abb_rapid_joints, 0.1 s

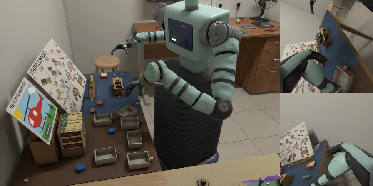R joints -45 24 37 121 133 -50 16, 244 -421 91, 55 78 -30, 80 -59 -5, 81, tips 13 -10 103, 18 89 104, 3 90 105. L joints 32 37 -31 126 73 -86 -10, 430 83 71, 43 2 -90, -6 100 0, 70, tips 13 2 104, 18 -80 105, 3 -81 105. Torso joints 226. Base. Camera 843 856 637, -43 -74 -52, -86 51 -1
T_ROB_R: MoveAbsJ [-44.8,24.1,36.7,121.3,133.1,-50.4,16.2], vmax, fine, tool0;
T_ROB_R: g_MoveTo 80.6;
T_ROB_R: Set_thumb [12.6,-10.3,103.3];
T_ROB_R: Set_index [17.8,89.0,104.3];
T_ROB_R: Set_middle [3.4,89.6,105.3];
T_ROB_L: MoveAbsJ [32.0,37.4,-30.6,125.7,73.3,-86.3,-10.4], vmax, fine, tool0;
T_ROB_L: g_MoveTo 69.6;
T_ROB_L: Set_thumb [12.5,1.8,104.3];
T_ROB_L: Set_index [17.7,-80.2,105.1];
T_ROB_L: Set_middle [3.5,-80.6,105.0];
Set_torso [226.2];
Set_base [0.0,0.0,0.0];

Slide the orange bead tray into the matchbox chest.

T_ROB_L: MoveAbsJ [31.4,35.5,-31.2,123.8,69.0,-87.5,-3.0], vmax, fine, tool0;
T_ROB_L: g_MoveTo 69.5;
T_ROB_L: Set_thumb [12.6,1.7,104.4];
T_ROB_L: Set_index [17.7,-80.4,105.0];
T_ROB_L: Set_middle [3.5,-80.8,105.0];
Set_base [0.1,0.1,0.0];
